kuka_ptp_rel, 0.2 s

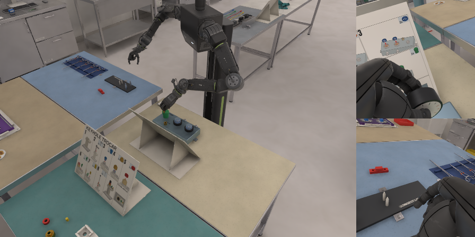R joints -2 79 -35 119 15 -34 108, 439 -331 221, 22 41 -88, 88 -47 0, 32, tips 13 8 104, 13 70 105, 5 37 62, -8 34 55, -18 33 50. L joints -12 56 -29 125 2 -50 96, 400 228 179, 21 -41 -89, -90 -44 0, 17, tips 13 -22 104, 20 -52 105, 6 -52 105, -8 -36 47, -18 -35 43. Torso joints 922. Base. Camera 799 1450 1154, -29 -71 -64, -92 39 -2

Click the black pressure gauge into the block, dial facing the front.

R: PTP_REL {A1 0.09, A2 -0.07, A3 -0.03, A4 -0.04, A5 0.10, A6 -0.05, A7 -0.14}
L: PTP_REL {A1 -0.23, A2 -0.55, A3 0.21, A4 -5.49, A5 -0.40, A6 4.84, A7 0.32}
L: GRIP(2.2)
L: SET_thumb({thumb_x 0.2, thumb_y -5.6, thumb_z -2.1})
L: SET_index({index_x -0.5, index_y 2.6, index_z -1.2})
L: SET_middle({middle_x -0.1, middle_y 1.7, middle_z -0.7})
